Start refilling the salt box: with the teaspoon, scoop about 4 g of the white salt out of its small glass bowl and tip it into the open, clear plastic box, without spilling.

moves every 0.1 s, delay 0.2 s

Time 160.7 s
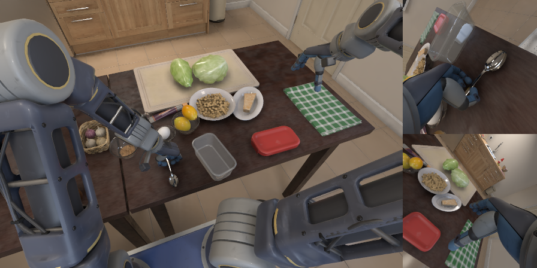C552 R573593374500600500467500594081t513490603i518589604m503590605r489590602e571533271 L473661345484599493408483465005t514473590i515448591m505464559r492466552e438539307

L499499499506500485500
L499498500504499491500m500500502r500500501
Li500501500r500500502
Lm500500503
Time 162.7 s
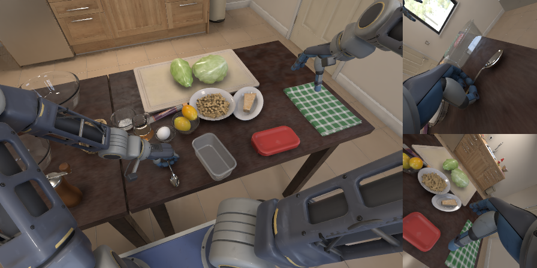C552 R573592374500600500467500594081t513490603i518589604m503590605r489590602e571533271 L473661345516599506407517467000t515469589i516453591m505464560r492466553e410552305

Li500502500m500500498r500500498
Lt500498500m500500498r500500498
Lm500499498
Li500502499r500499498
Lr500499499
Lt500499500i500501500m500501501r500500501
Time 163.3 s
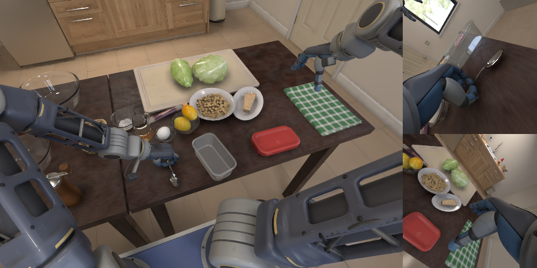C552 R573592374500600500467500594081t513490603i518589604m503590605r489590602e571533271 L474661345516599506407517467000t515469590i516453591m505463556r492465550e410552305

Lt500501500i500499500r500501501
Lt500504500i500496500
hold
hold
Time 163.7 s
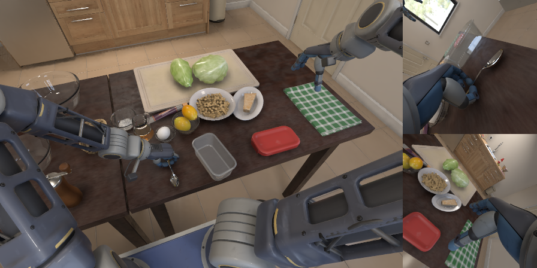C552 R573592374500600500467500594081t513490603i518589604m503590605r489590602e571533271 L473661345516599506407517467000t515471590i516452591m506464556r492466550e410552305

L501499499499499501500t500501500i500498500m500500502r500500502
L501499499497498507500
L501499499495498513500m500500502
L501499500495499513500m500500502r500500502
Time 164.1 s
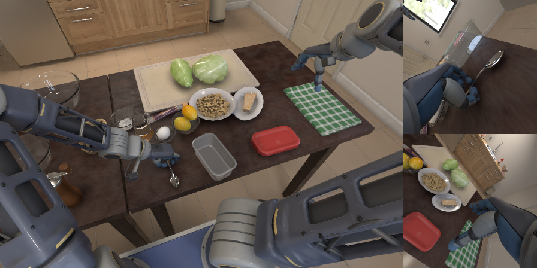C552 R573592374500600500467500594081t513490603i518589604m503590605r489590602e571533271 L473662345512599504407512466004t515473590i516449591m505464558r492466552e413550305

L500499500496499510500i499500500m500500503r500500502
L500499500498499506500r500500502
L500498500500500502500m500500502r500500502
L500499499
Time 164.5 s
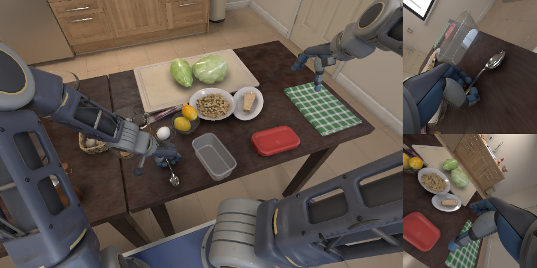C552 R573592374500600500467500594081t513490603i518589604m503590605r489590602e571533271 L473661345497600498407496464004t514473590i515448591m506464561r492466554e427543306

hold
Lm500499501
L500499499500502501500
L500499499500503502500t500496501i500504501
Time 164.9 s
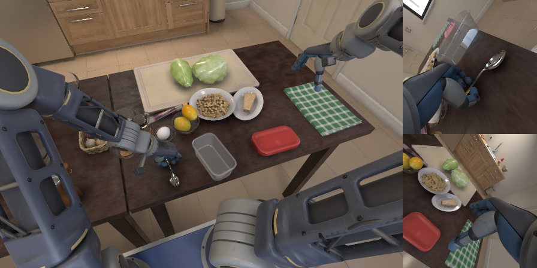C552 R573592374500600500467500594081t513490603i518589604m503590605r489590602e571533271 L473661345497600499407497464004t514473590i515448591m506464562r492466555e427543306

L500499499500503502500t500498500i500502500m500500499
Lt500497500i500503500m499500500
Lt500499499i500502499
Lt500498500i500501500m500500501
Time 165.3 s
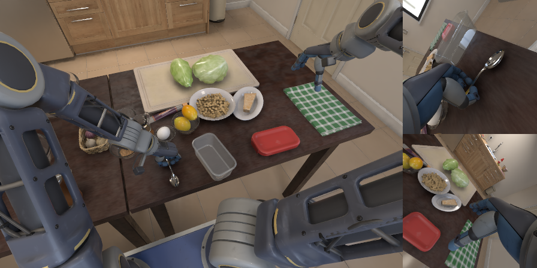C552 R573592374500600500467500594081t513490603i518589604m503590605r489590602e571533271 L473661345494600498406494468001t515471590i515451592m505463562r492466555e430542307

Lt500499499i500502499m501500500
Lt500498499i500503499m500500497r500500497
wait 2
Lt500498499i500502499m500500497r500500498
Lr500500498
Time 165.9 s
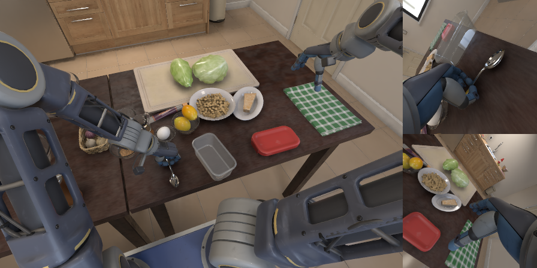C552 R573592374500600500467500594081t513490603i518589604m503590605r489590602e571533271 L473661345495600498406494467000t515469590i516453591m505463559r492466553e430542307

Lm500500497r500500498
Lr500499498
hold
L500498499
L500497499500499499500
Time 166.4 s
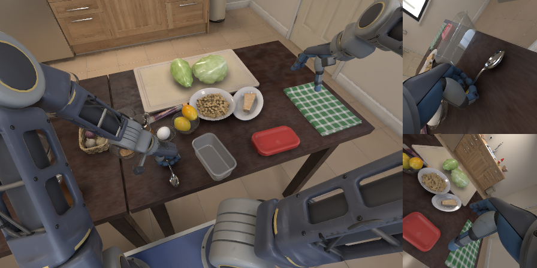C552 R573592374500600500467500594081t513490603i518589604m503590605r489590602e571533271 L473661345495600498406494467000t515469589i516453591m505463556r492465550e430542307

L501495499
L500494499
L500492499
L500490499
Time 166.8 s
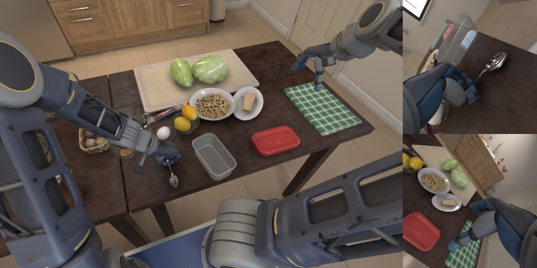C552 R573592374500600500467500594081t513490603i518589604m503590605r489590602e571533271 L473660345496600498406495467000t514469589i516453591m505463556r492465550e431541306

L500488499t501498500
L500488499
L500487500
L500488500i500503499
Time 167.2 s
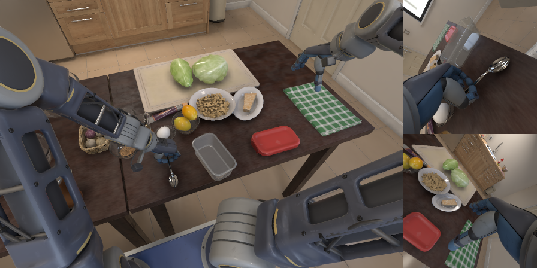C552 R573592374500600500467500594081t513490603i518589604m503590605r489590602e571533271 L473655344495600498406495467000t515468590i516453591m505463556r492465550e434537302

L500491499
L500494499
hold
hold
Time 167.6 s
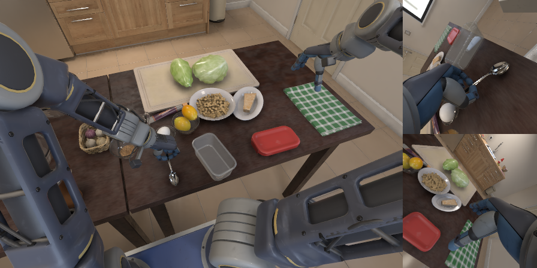C552 R573592374500600500467500594081t513490603i518589604m503590605r489590602e571533271 L473652345495600498406495467000t515469590i516454591m505463556r492465550e437534300

hold
L500508499
L500517499500501500500
L500517498t500497498
